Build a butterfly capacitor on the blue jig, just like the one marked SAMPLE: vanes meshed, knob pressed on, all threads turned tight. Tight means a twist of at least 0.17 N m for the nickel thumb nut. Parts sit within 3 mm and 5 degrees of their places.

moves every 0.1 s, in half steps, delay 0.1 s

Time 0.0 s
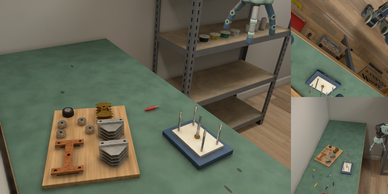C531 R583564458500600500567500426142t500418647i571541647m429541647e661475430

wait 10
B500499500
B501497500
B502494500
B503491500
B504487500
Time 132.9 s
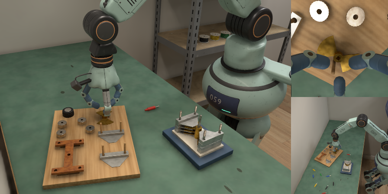C531 R472616419500600500470500595031t500476632i520512633m480512632e534501453

R500512500
R500512500
R500510500
R500510500500502500500
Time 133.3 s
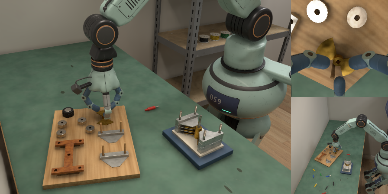C531 R472619419500600500470500595031t500476632i520512633m480512632e533503452

R500512500
R500512500
R500510500
R500508500
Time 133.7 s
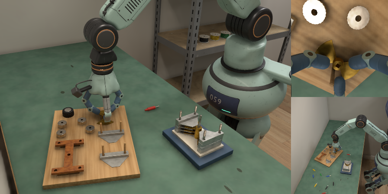C531 R472621419500600500471500596031t500476632i520512633m480512632e532504452

R500506500
hold
hold
Rt500504500i497498500m503498500
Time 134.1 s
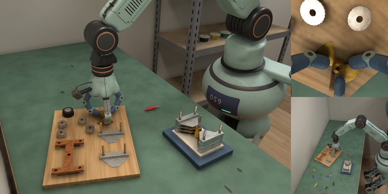C531 R472622419500600500471500596031t500476632i520512633m480512632e532504452

R498502500t500505500i496497500m504498500
Ri496497500
Rt500504500i496498500m504498500
Rt500501500i496498500m504498500
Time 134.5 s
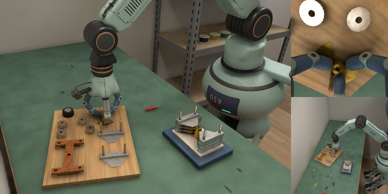C531 R472622419500600500471500596023t500481632i516509632m483510632e532505451

Rt500498500i496498500m504498500
Ri496498500m504498500
Ri496498500m504498500
Ri496498500m504497500
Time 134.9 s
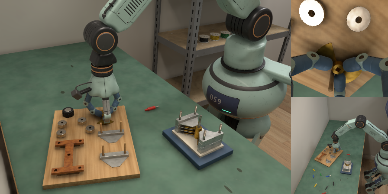C531 R472622419500600500471500596017t500480632i512507632m487508632e532505451

Ri501500500m504497500
Rt500503499i497498498m502498498
R500498500t500508497i492496494m507496494
R500484500t500510495i488493491m510495491
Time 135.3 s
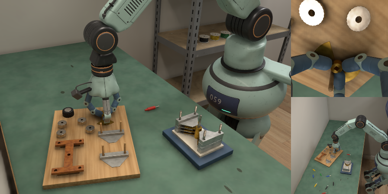C531 R472622419500600500471500596014t500480632i511506632m490505632e532505452

R500462500t500507496i491495493m508496494
R500438500
R504420499m508495494
R521414492500498500500i490494493
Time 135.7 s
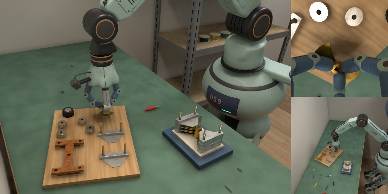C531 R472613419500600500471500596012t500482632i510506632m490506631e535501453

R544418484500496500500t500507496i490494492m509494493
R576442473502492500500t500508495i489493491m510494492
R601466463502490498500t500509495i487493490m511493491
R614486458500488498500m512493491
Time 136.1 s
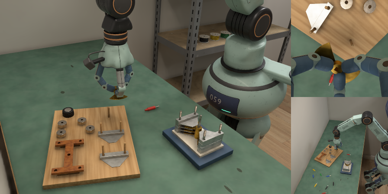C531 R485597415499600500467499594012t500482631i510506632m490506631e546491456

R620496457500484498500
R624500454500482498500
R624500454500482498500
R622500455500484498500
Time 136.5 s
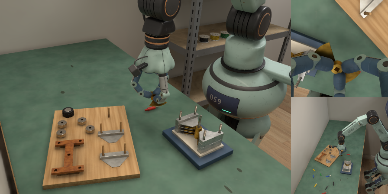C531 R511596405499600500456500590011t500482632i510506632m490506631e559484456

R620500455500486498500
R599504463500490498500
R574506472500492498500
R544514484
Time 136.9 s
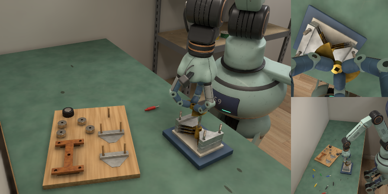C531 R535597396499600501447499585011t500482632i510506632m490506632e568481456

R521518492
R506512499
R500504500
hold
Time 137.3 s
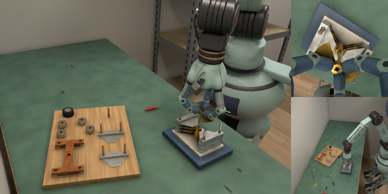C531 R539599394500600500447500584011t500482632i510506632m490506632e568481454

hold
R500500500500498500500
R499502504500494502500
R497504507501492506500
R496504503501494504500
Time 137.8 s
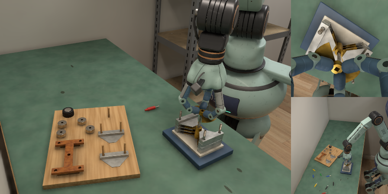C531 R539600394499600501445499583011t500482632i510506632m490506632e568481454

R498502500
R500506500
R500510500
R500512500
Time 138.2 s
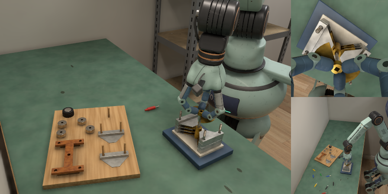C531 R538601395498600501443498582011t500482632i510506632m490506632e568481454

R500512500
R500512500
R500510500
R500510500
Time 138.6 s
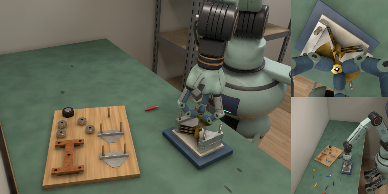C531 R538603395498600501443498582011t500482632i510506632m490506632e568482452

R500512500
R498512500
R498510500
R500510500
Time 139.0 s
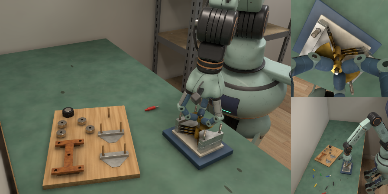C531 R538606395498600501443498582011t500482632i510506632m490506632e567483451

R500512500
R500512500
R500512500
R498512500t500509494m512494491
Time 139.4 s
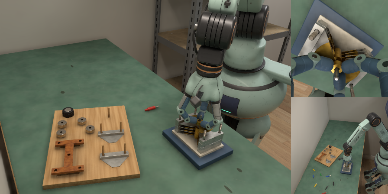C531 R538608395498600501443498582011t500482632i510506632m490506632e566484450

R498510500
R500510500
R500508500
hold
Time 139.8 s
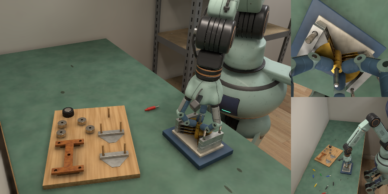C531 R538611395498600501443498582011t500482632i510506632m490506632e566485448

hold
Rt500507496i491495493m509496494
Rt500502499i497498498m503499498
R498500500t500499500i501501500m499501500
R498496500t500496500i503502500m497502500
R500482500t500495500i506503500m494503500
R500464500t500491501i511506500m488506500
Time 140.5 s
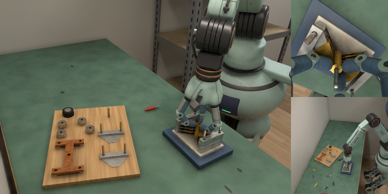C531 R538611395498600501443498582015t500480632i511507632m489507632e566485449

R500444500t500496501i509504501m491505501
R498436500500494500500t500500501m494503501
R488452500500474500500
R474478501500452500500t500502500
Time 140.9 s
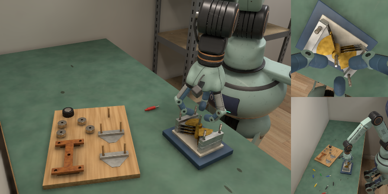C531 R538600395498600500441498581033t500474633i520512632m480512632e569481455

R455492500502426502500
R439498501502406502500
R425500500500396500500
R415500502500396500500
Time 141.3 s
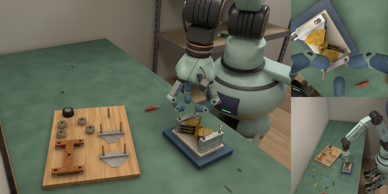C531 R529596395497600500408497540032t500476633i521512633m479512632e566481455

R409500503500394502500
R409500501501396504500
R409502501501394504500
R409506501498394502500
